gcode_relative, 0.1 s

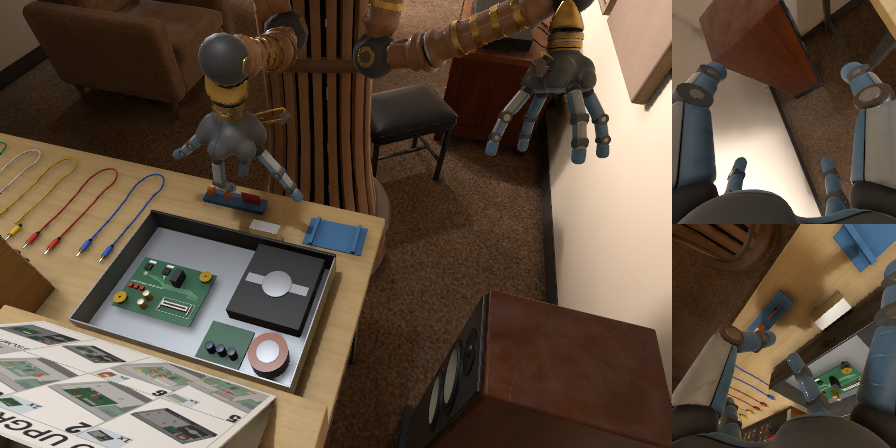R 503 -151 130, -2 -13 -99, 95 -32 2, 30, tips 0 -30 179, 146 0 158, 0 20 179, -140 0 162. L 502 490 228, 58 -1 -82, -1 -100 0, 195, tips 0 110 179, 110 0 179, 0 -110 179, -110 0 179. Base. Camera 1125 76 753, -63 -1 -78, -2 100 0

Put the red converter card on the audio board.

T1 G91 G1 X-8.0 Y2.1 Z-7.8 A-0.3 B0.1 C0.9 S19.2
T1 M100 (thumb) 0.0 -0.8 -1.0
T1 M100 (middle) 0.0 -3.9 -2.1
